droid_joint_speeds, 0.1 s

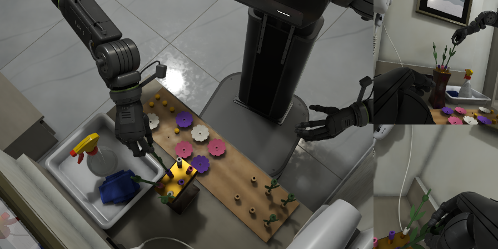R joints 73 50 -79 119 55 -51 52, 506 -67 1096, 4 28 -96, 88 45 17, 8, tips 14 32 103, 19 52 104, 2 53 103, -8 34 56, -18 33 50. L joints -55 12 22 115 121 -62 -61, 196 200 925, 15 -87 -47, -91 6 -40, 81, tips 13 11 103, 17 -89 104, 3 -90 106, -11 -90 102, -24 -88 86. Torso joints 835. Base. Camera 687 201 1912, -29 -25 -92, -52 85 -6

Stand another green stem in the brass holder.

[-0.02, 0.00, -0.01, 0.00, -0.03, 0.01, 0.01, 1.00, 0.000, 0.000, 0.000, 0.000, 0.000, 0.000, 0.000, 0.000, 0.000, 0.000, 0.000, 0.000, 0.000, 0.000, 0.000, 0.00, 0.00, 0.00, 0.00, 0.00, 0.00, 0.00, 0.00, 0.000, 0.000, 0.000, 0.000, 0.000, 0.000, 0.000, 0.000, 0.000, 0.000, 0.000, 0.000, 0.000, 0.000, 0.000, 0.000, 0.000, 0.000, 0.00]
